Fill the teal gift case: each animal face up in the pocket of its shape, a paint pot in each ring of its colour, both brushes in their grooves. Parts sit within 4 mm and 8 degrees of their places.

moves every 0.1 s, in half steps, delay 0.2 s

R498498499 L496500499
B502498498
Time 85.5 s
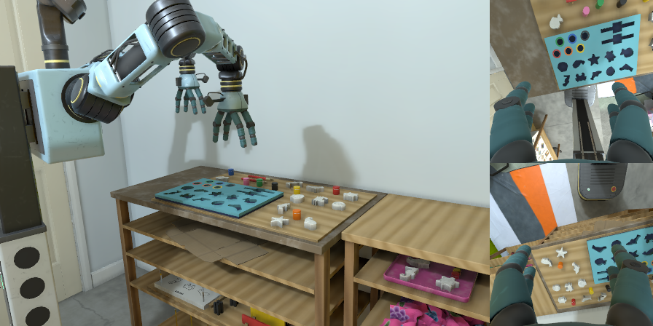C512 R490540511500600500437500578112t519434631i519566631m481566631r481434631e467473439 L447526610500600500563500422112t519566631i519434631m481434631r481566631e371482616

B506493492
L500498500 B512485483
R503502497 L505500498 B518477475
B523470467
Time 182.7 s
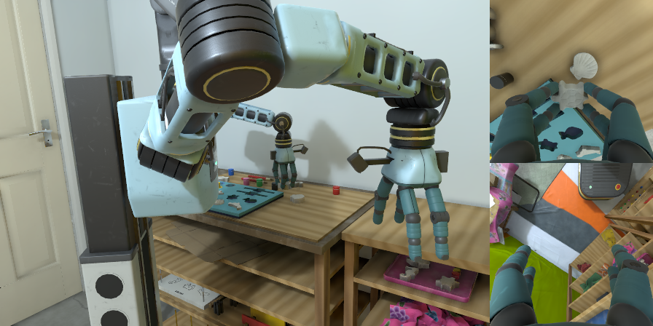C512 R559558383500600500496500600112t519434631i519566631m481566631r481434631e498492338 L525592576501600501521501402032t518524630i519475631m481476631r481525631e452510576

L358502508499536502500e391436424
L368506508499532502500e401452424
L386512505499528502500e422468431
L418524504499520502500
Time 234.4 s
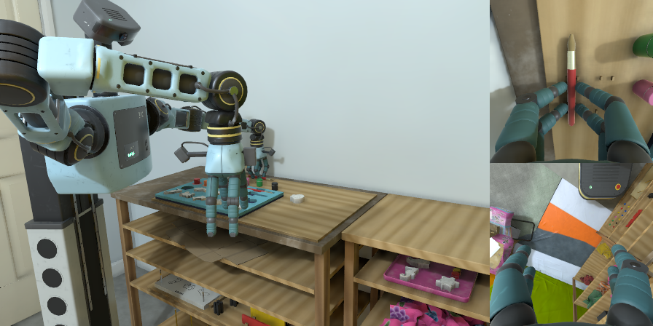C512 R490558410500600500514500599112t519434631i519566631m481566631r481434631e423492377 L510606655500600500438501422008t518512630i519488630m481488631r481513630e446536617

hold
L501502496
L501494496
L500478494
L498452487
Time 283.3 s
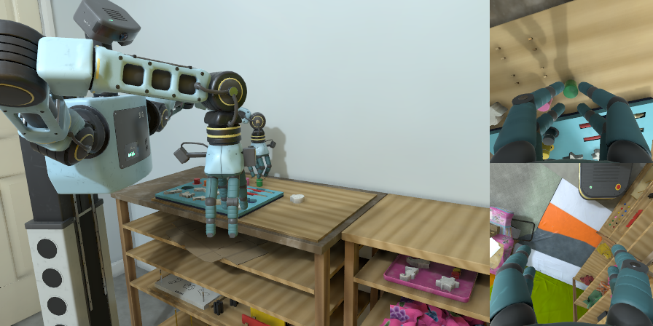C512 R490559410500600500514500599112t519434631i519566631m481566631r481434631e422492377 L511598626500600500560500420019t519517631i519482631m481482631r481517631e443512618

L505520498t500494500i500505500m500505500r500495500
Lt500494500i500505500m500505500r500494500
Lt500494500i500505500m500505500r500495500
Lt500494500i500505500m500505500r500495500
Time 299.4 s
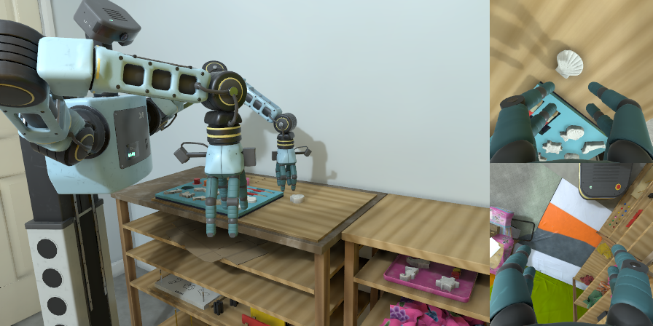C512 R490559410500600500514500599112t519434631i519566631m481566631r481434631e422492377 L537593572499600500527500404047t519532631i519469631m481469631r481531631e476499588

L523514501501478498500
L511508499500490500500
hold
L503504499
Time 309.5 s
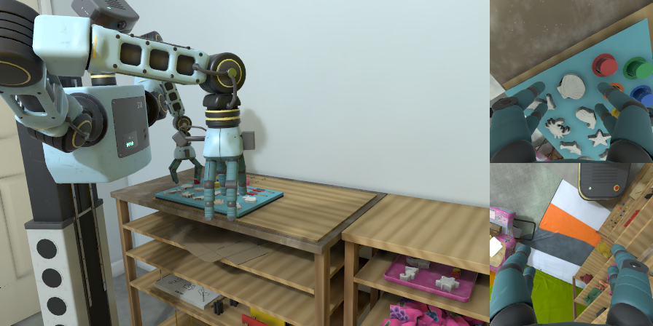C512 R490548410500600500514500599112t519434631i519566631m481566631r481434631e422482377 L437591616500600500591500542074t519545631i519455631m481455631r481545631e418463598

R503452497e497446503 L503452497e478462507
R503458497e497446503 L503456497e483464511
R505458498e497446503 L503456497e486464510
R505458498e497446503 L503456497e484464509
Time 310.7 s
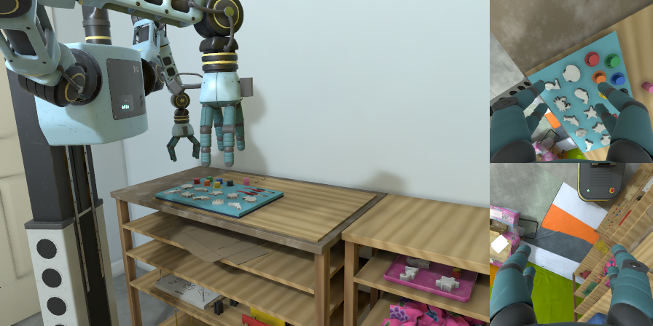C512 R490529410500600500514500599112t519434631i519566631m481566631r481434631e423462377 L437572616500600499591500542074t519545631i519455631m481455631r481545631e418444599

hold
hold
hold
L503502497
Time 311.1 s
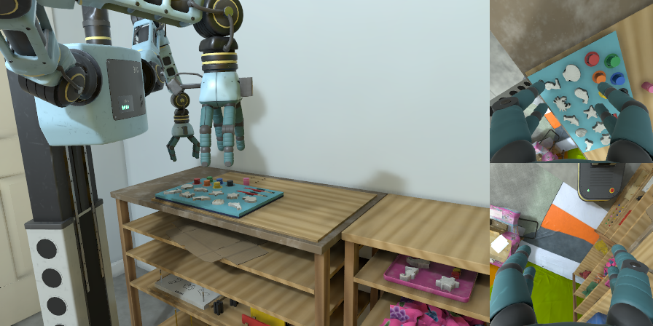C512 R489529410500600500514500599112t519434631i519566631m481566631r481434631e423463377 L437571616500600499591500542074t519545631i519455631m481455631r481545631e418444599

hold
hold
hold
hold
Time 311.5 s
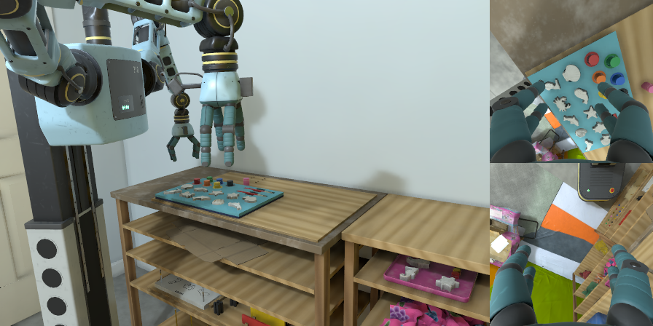C512 R489529410500600500514500599112t519434631i519566631m481566631r481434631e423463377 L437571616500600499591500542074t519545631i519455631m481455631r481545631e418444599

hold
hold
hold
hold
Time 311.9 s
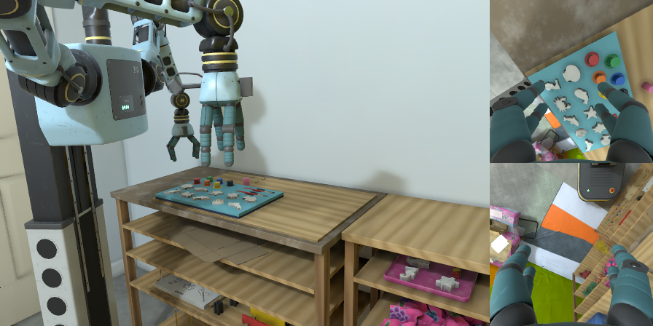C512 R489529410500600500514500599112t519434631i519566631m481566631r481434631e423463377 L436571616500600499591500542074t519545631i519455631m481455631r481545631e418444599

done
